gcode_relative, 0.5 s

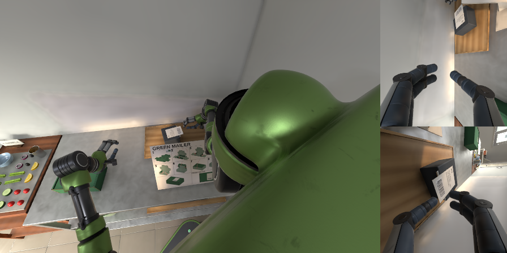R 525 -552 989, 59 60 -54, 38 39 84, 22, tips 0 -20 146, 12 19 147, -12 19 146. L 606 -115 1183, 45 -76 -46, -27 38 -88, 24, tips 0 21 146, 12 -20 146, -12 -20 146. Base. Head -50 52. Camera 83 -60 1835, 39 -47 -79, -77 -64 0

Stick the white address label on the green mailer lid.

T1 G91 G1 X19.4 Y17.5 Z-30.6 A0.1 B0.0 C-0.3 S22.3
T2 G91 G1 X0.0 Y0.0 Z0.0 A0.0 B0.0 C0.0 S24.4
